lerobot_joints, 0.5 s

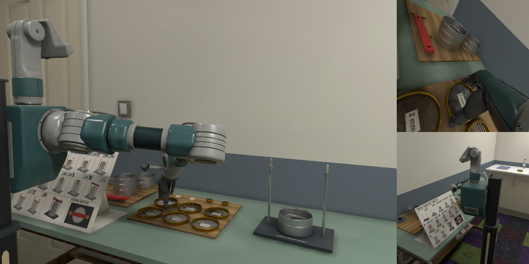R joints 65 85 -87 122 68 -34 12, 441 -252 29, 3 2 -100, 85 53 4, 91, tips 15 -10 124, 21 95 127, 4 96 125, -13 93 122, -28 94 108. Torso joints 637. Base. Camera -577 -657 416, 96 25 -10, 25 -97 2
{"j1.pos": 65.4, "j2.pos": 84.8, "j3.pos": -87.2, "j4.pos": 122.3, "j5.pos": 68.0, "j6.pos": -34.5, "j7.pos": 12.4, "grip.pos": 94, "thumb_x.pos": 14.8, "thumb_y.pos": -9.9, "thumb_z.pos": 123.7, "index_x.pos": 20.7, "index_y.pos": 95.3, "index_z.pos": 127.1, "middle_x.pos": 3.5, "middle_y.pos": 95.9, "middle_z.pos": 125.4, "ring_x.pos": -12.9, "ring_y.pos": 93.4, "ring_z.pos": 121.9, "little_x.pos": -27.7, "little_y.pos": 93.5, "little_z.pos": 107.7, "t1.pos": 637.5, "forward.pos": 0.0, "left.pos": 0.0, "turn_left.pos": 0.0}

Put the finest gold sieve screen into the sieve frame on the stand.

{"j1.pos": 68.5, "j2.pos": 100.3, "j3.pos": -88.1, "j4.pos": 125.1, "j5.pos": 79.7, "j6.pos": -32.8, "j7.pos": 3.2, "grip.pos": 79, "thumb_x.pos": 15.4, "thumb_y.pos": 23.5, "thumb_z.pos": 127.3, "index_x.pos": 20.0, "index_y.pos": 84.3, "index_z.pos": 128.0, "middle_x.pos": 3.9, "middle_y.pos": 84.9, "middle_z.pos": 125.0, "ring_x.pos": -11.9, "ring_y.pos": 91.2, "ring_z.pos": 121.9, "little_x.pos": -27.8, "little_y.pos": 93.1, "little_z.pos": 107.6, "t1.pos": 637.3, "forward.pos": 0.0, "left.pos": 0.0, "turn_left.pos": 0.0}
